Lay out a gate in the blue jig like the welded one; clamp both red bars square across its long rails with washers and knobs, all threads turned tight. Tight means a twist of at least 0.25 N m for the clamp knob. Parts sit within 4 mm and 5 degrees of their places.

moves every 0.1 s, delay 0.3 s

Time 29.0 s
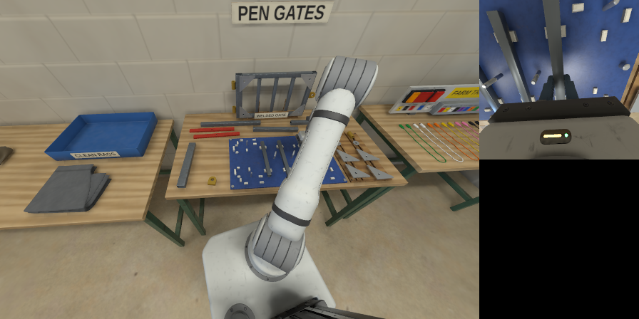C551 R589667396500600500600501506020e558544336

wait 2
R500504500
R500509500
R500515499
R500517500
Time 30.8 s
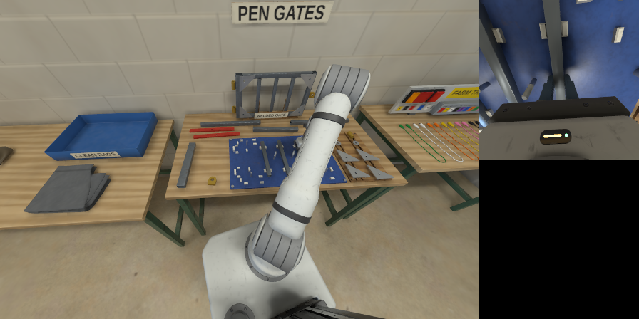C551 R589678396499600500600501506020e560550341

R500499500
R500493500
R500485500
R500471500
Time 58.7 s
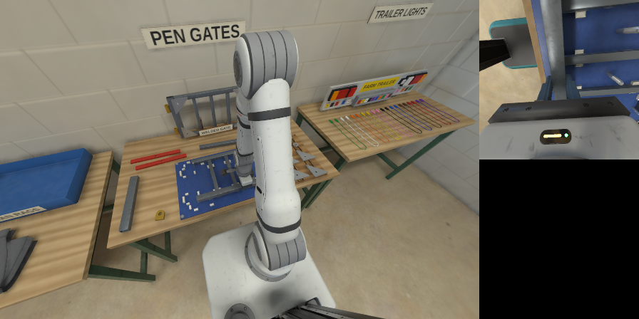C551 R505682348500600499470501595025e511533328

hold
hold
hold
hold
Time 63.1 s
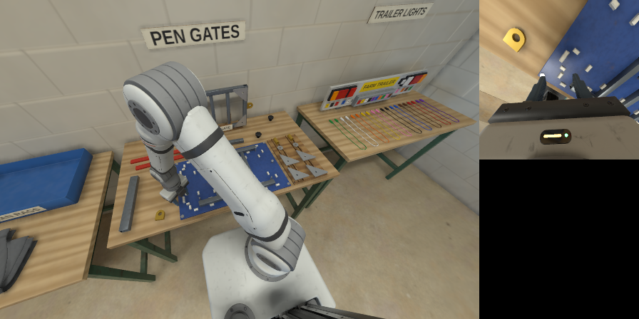C551 R428677329501600500557499582053e468540305

R439500484500521500500
R439500484500521501500
R439501484500521501500
R440501485500520501500
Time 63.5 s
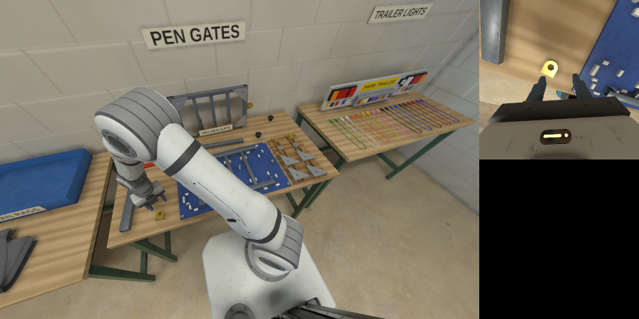C551 R402677323501600500579499561053e456549300

R447504486500518501500
R457506488500515501500
R472508493500510501500
R485508497500505501500
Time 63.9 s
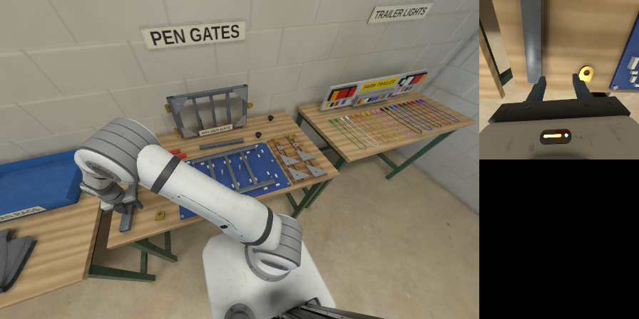C551 R377678316501600500594499535053e445561296

R495506499
hold
hold
hold
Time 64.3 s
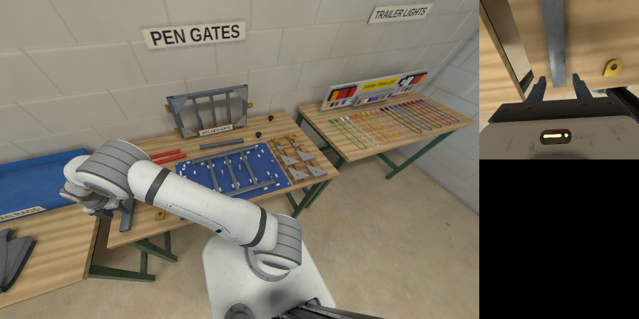C551 R367681314501600500597499523053e440568295

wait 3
R499499506
R497500515
R493502529
R490505539
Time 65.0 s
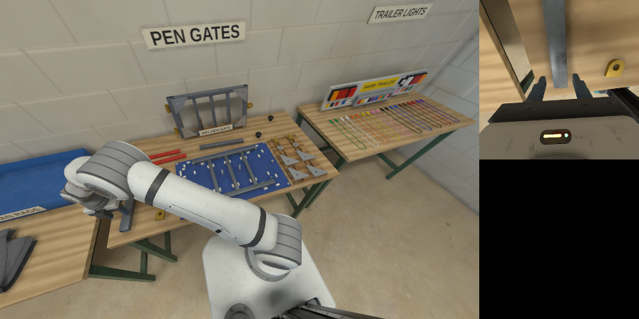C551 R367681314500600500597500523053e440568296

R489511545
R490519543
R493529530500500500500
R496535515
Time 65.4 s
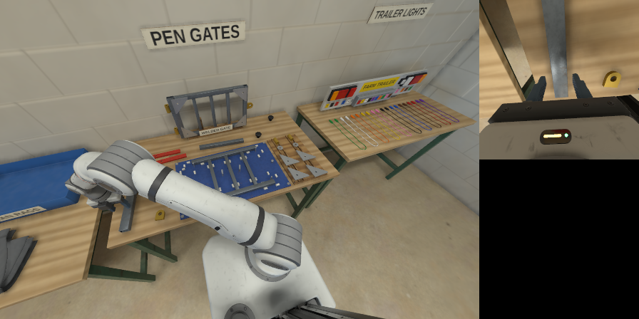C551 R364683327500600500597500523053e438576304

R498528505
R500517501
R500506500
hold
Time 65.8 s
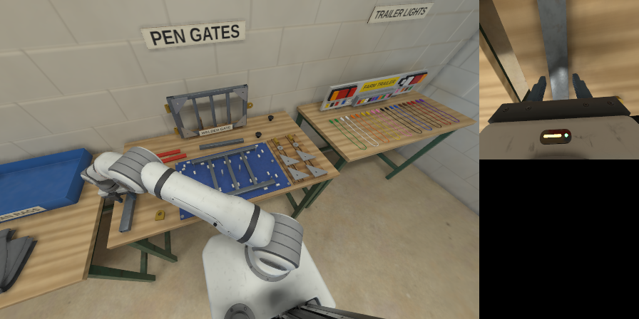C551 R361695337501600499597500523053e435589309

hold
R500500500500500500460
R501500500500500500460
R500500500500500500460
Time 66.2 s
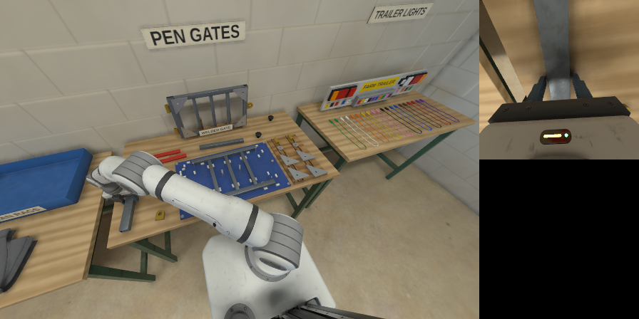C551 R361698337500600500597500523053e435590309

R500499500500500500460
R500500500500500500460
hold
hold
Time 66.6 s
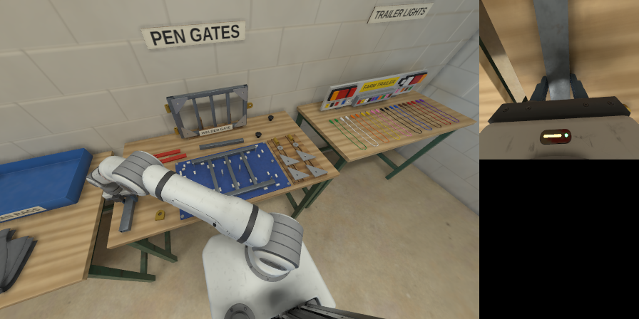C551 R361698337500600500597500523040e435590309

hold
R500492500
R501483500
R505466502
R514453504
R529452510500499500500
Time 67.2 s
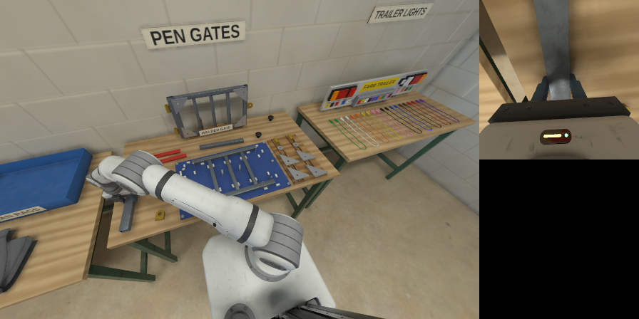C551 R362695337500600500597500523040e436588309

R544462515
R556477519500498500500
R560489521
R563496521500498499500
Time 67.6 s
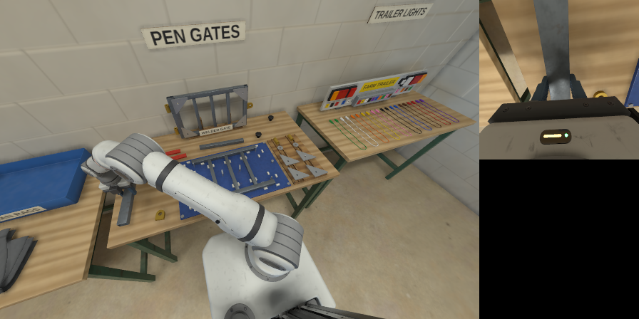C551 R372679341500600500597500524040e444570310

R562498521
R562498521500498499500
R562498521
R562499521500498500500
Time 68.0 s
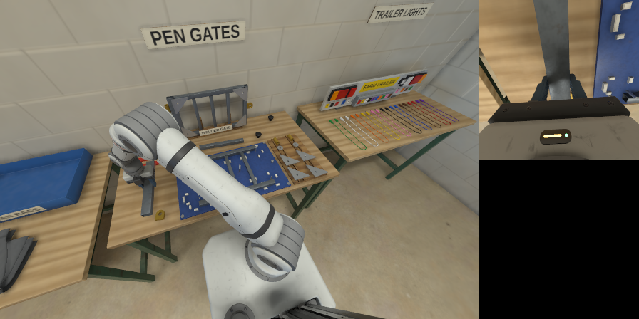C551 R397676350500600500596500527040e457555314

R560501521
R552507518499499500500
R541514514499499499500
R525516509500499499500
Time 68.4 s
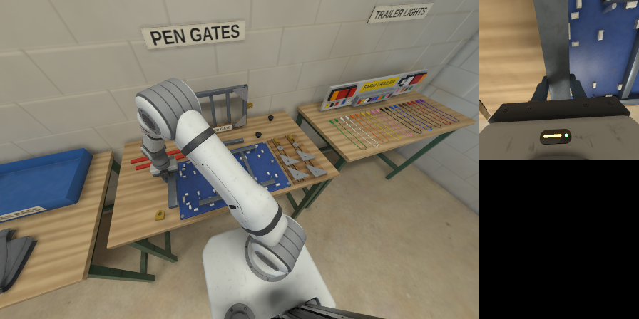C551 R423677358500600500595500530040e469547320

R511513504
hold
R500501499
hold
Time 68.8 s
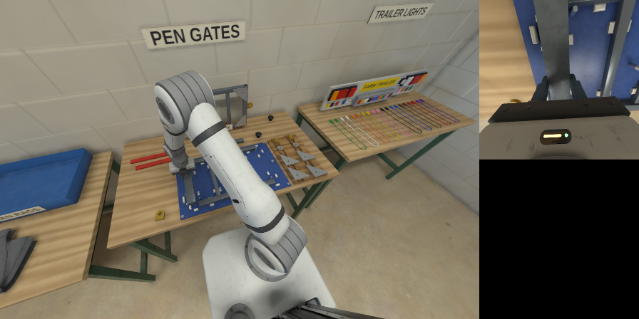C551 R434683362500600499595500531040e473548325

hold
hold
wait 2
R500503500
R500508500
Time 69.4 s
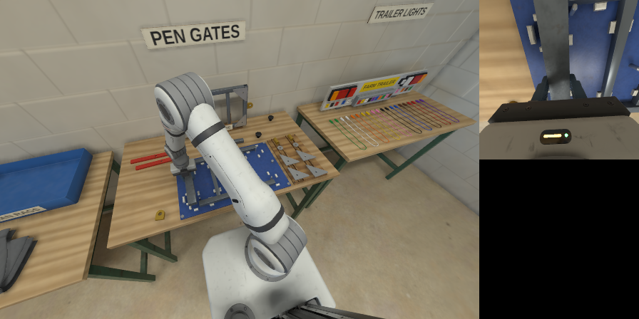C551 R434684362500600499595500531040e472548325

R500512499
R501512500
R502512500
R503511501
R502509500
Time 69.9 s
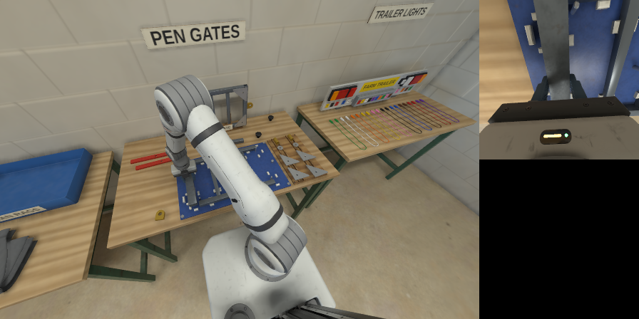C551 R434688362501600499595500531040e470552327

R501507500
R500505500
R500503500
hold
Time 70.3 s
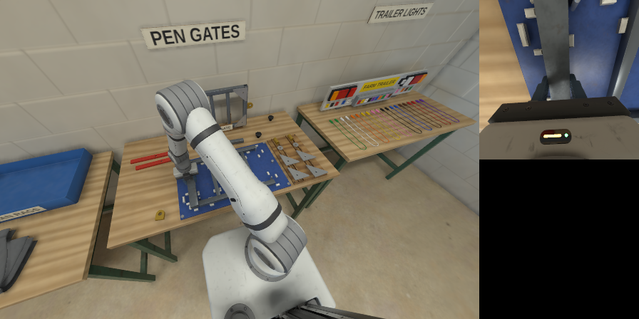C551 R435693362500600499595500531040e469555329

hold
R500500500500500500510
R500500500500500500509
hold
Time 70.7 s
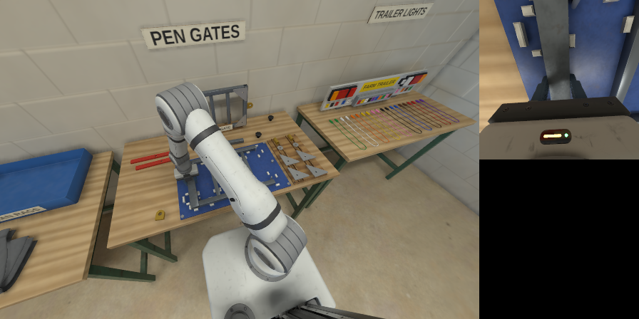C551 R435695362500600499595500531040e468556330

hold
R501499499
R501494499
R500486500
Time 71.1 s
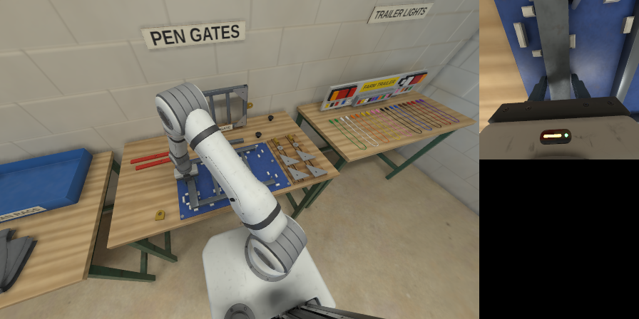C551 R435695363500600499595500531049e468556330

R500472502500501500500
R502462507500505500500
R505464524500517500500
R508473543500529500489
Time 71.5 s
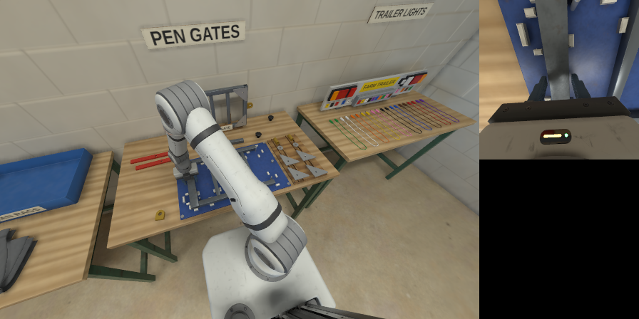C551 R435691362500600499595500531049e469554329

R509486556500536500500
R510494559500539500500
R511499559500540500500
R511500560500540500500
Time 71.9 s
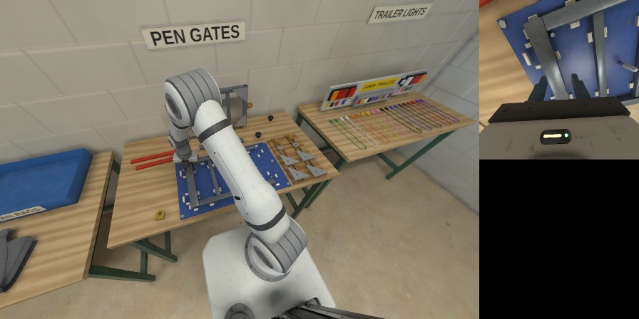C551 R437678375500600499600500502049e476548329

R511500560501539500500
R510500560501539500500
R510500559501540500500
R510501558500539500500
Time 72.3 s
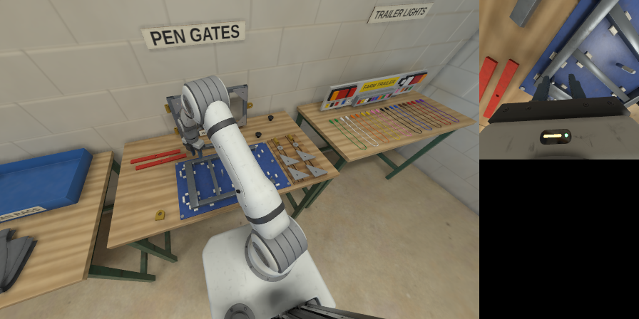C551 R442678403500600499581499442038e481559343

R509504551500534500500
R507507541501527500500
R504508526501518500500
R502507513501509500500
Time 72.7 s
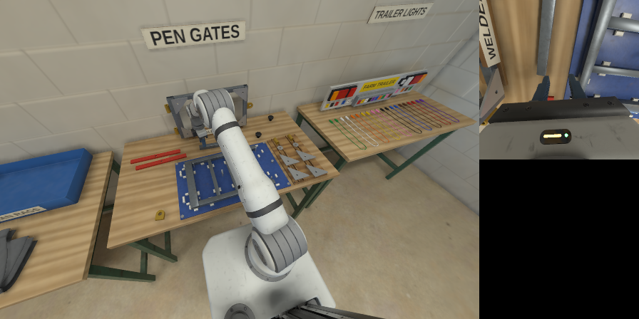C551 R446678424500600498544499410038e483570352

R501504504
hold
R500500500500500500500
hold
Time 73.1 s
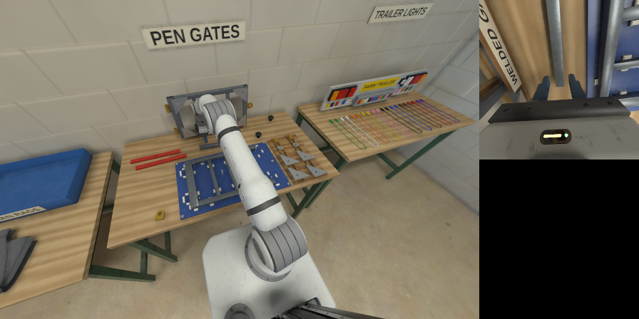C551 R448681434500600499523499403038e484582359

hold
hold
hold
hold
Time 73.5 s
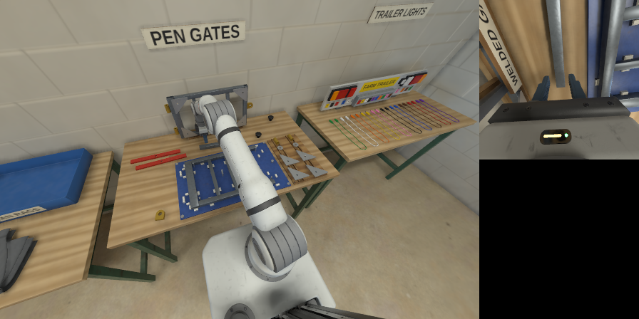C551 R448681434500600499523499403038e484582359

R506499501
R515500503
R529501507
R539504510
R545511511
R543519510
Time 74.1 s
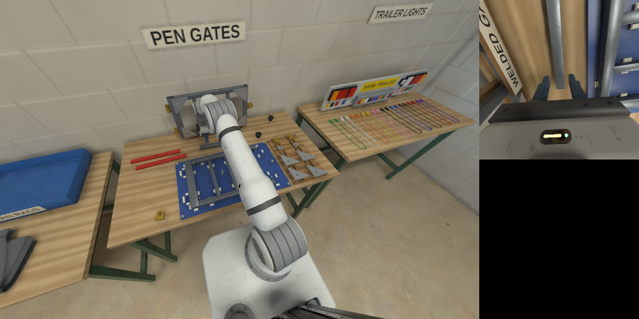C551 R450681434500600499523499403038e486581359

R531530506
R516535503
R505528501
R501517501
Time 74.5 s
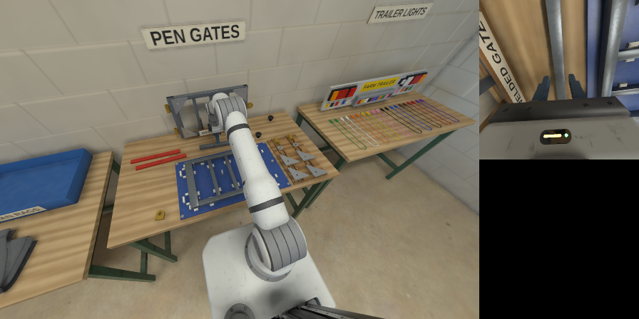C551 R469687439500600499523499403038e495583364

hold
R500502499
hold
R500500500500500500462
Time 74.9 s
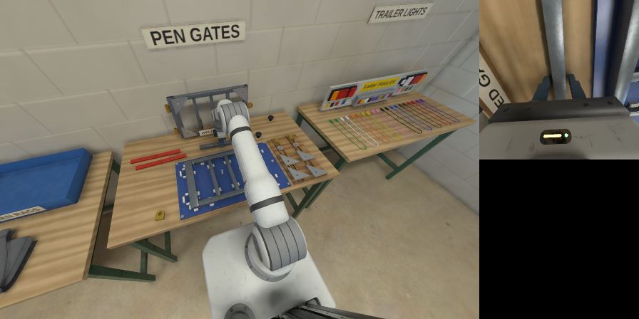C551 R471697439500600499523499403038e496588365

hold
hold
hold
hold
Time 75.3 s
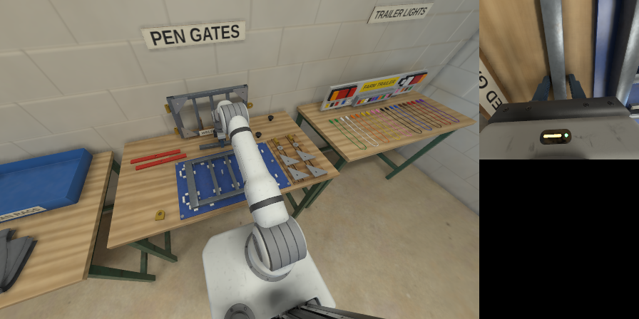C551 R471698439500600499523499403032e496588366

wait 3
R500492499
R501482499500501500500
R506464496501504500500
R515452491501509500500
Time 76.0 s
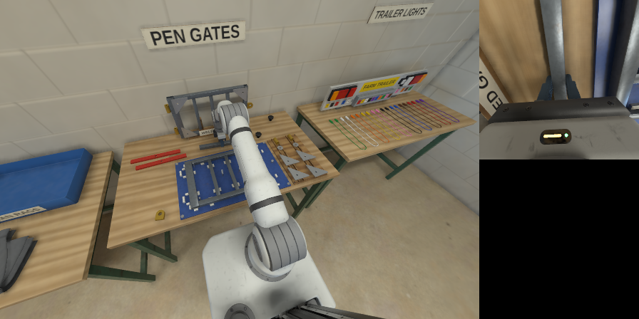C551 R471698439500600499523499403025e496588365

R530453483500517500500
R544464474499526500500
R554480468499532500500
R557491466500534500500
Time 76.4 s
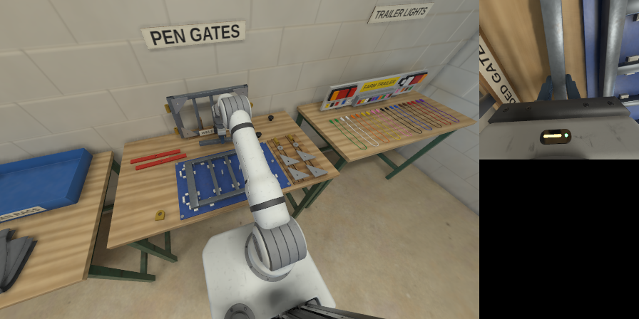C551 R474686437500600500517500401025e498577362

R558498465500534500500
R558498465500535500500
R558498465499535499500
R558498465499535499500
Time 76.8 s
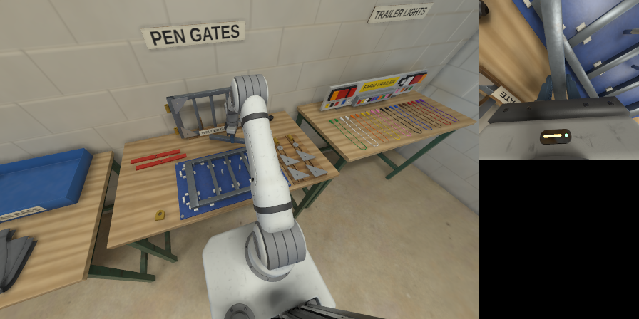C551 R497677424500600500469500405025e512556353

R558500465500534500500
R557502466500534500500
R551508470499530500500
R541514476499524499500
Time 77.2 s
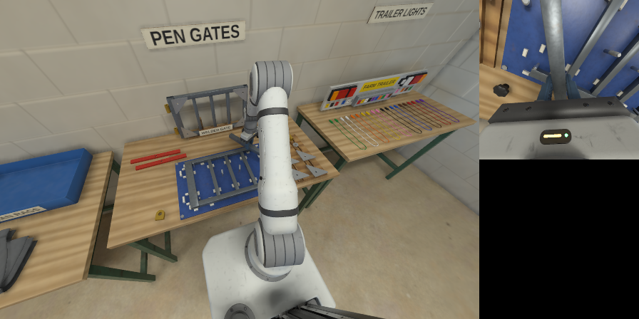C551 R521676409500600499426499432025e525547347

R525516485500514499500
R511513493500506499500
R502507498
hold
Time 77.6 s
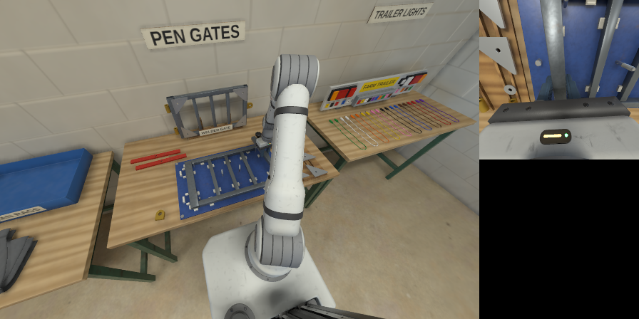C551 R540681398500600499406499467025e534546345

R500499501500500500500
hold
hold
hold
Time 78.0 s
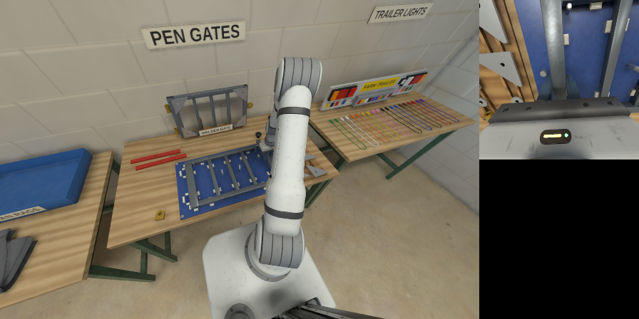C551 R542684397500600499405500469025e535547346

hold
R500503500
R500508500
R500513500
R500514500
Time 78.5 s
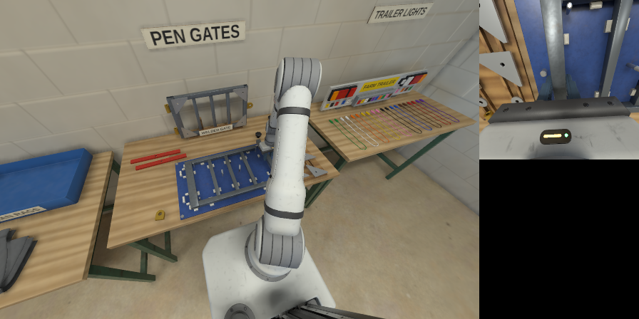C551 R542685397500600499405500469025e535548347

R499513499
R498512499
R498509499
R499507499
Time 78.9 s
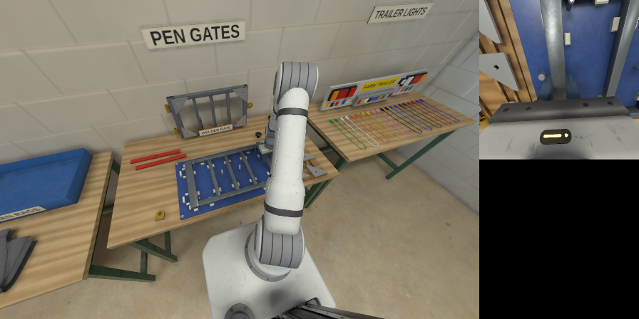C551 R542691397500600499405500469025e535552350

R500505500
R500506500
hold
hold
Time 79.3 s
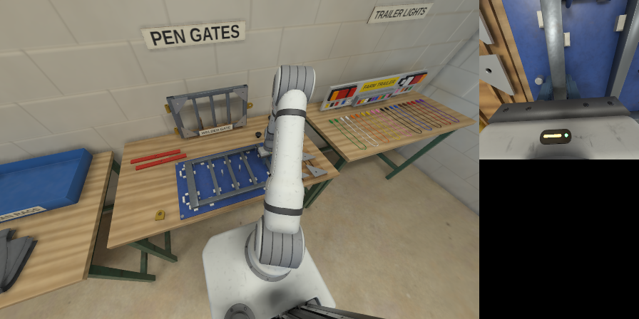C551 R541694397500600500405500469025e535554352

R500503499
R500503498
hold
hold
hold
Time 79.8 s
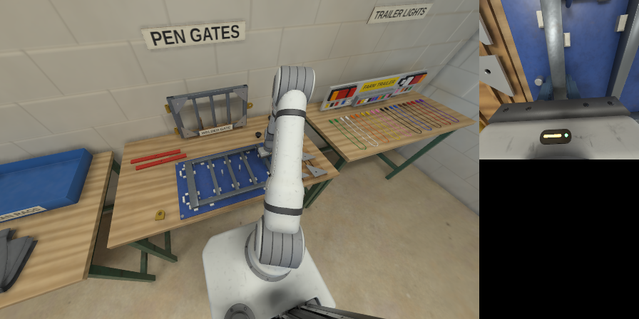C551 R541694397500600499405500470025e535554353

R501500500501500501510
R501500500501500501509
hold
R500500499501500500500
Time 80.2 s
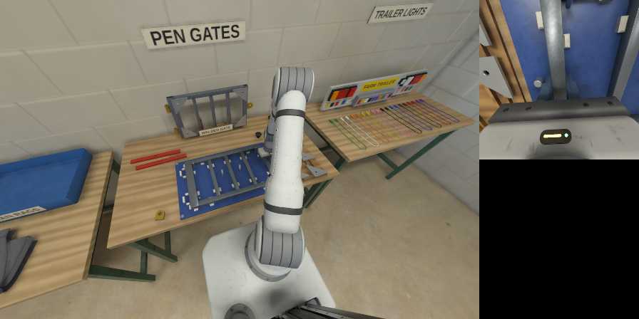C551 R541695396500600498405500469025e536555352

hold
R500500500
R500497500
R500491500
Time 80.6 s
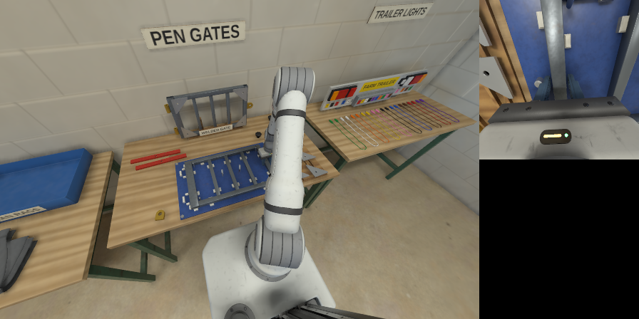C551 R541695396500600499405499469034e536555352

R501478499
R503465499500499500500
R516461496500495500500
R534468492500488500500
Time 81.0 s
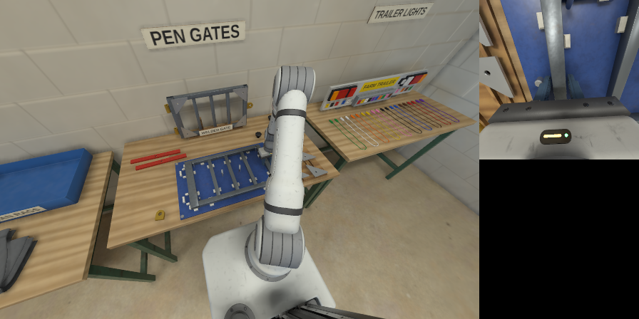C551 R541693396500600499405500469034e536552350

R550480488500483500540
R558490486500481500540
R559497485500480500540
R559499485499480500537
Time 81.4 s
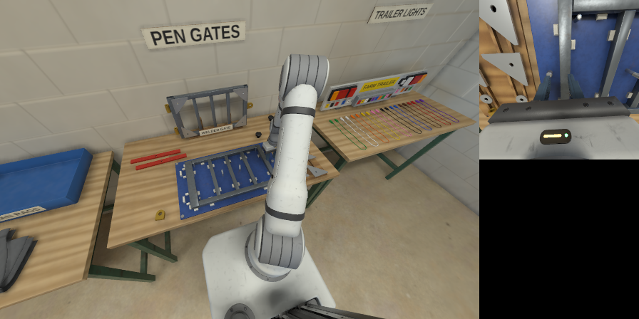C551 R551679394500600500409500459034e542543341

R559500485499480499500
R559500485500480499500
R559501485500479499500
R559502485500479500500
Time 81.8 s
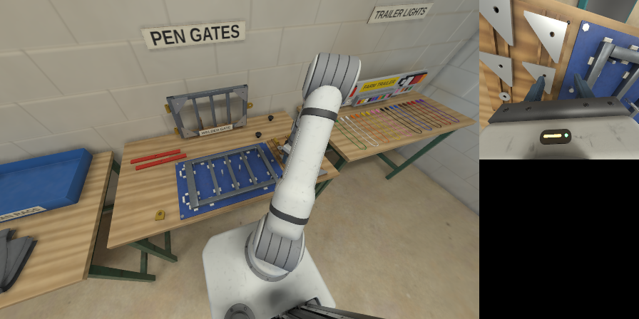C551 R575677388499600499424499435068e555544337

R554505487500481500500
R545511489500485499500
R531514492500489499500
R516514496
